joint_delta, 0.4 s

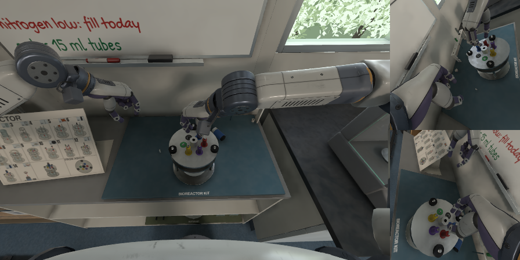R joints 102 36 -100 125 69 -53 44, 441 2 1053, 4 0 -100, 59 81 2, 28, tips 15 25 125, 24 68 125, 6 69 126, -10 40 66, -22 39 60. L joints 75 68 -61 121 92 -69 2, 472 216 1096, 0 0 -100, -65 76 0, 22, tips 15 -21 125, 15 -73 126, 6 -43 74, -10 -40 66, -21 -39 60. Torso joints 727. Base. Head 0 50. Camera 126 1 1435, 64 0 -77, 0 -100 0

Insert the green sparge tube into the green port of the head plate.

R482543488424454469572501t500500500i500500500m500500500r500500500l500500500 L499501500500499501500499t500500500i500500500m500500500r500500500l500500500 T501 B500500500
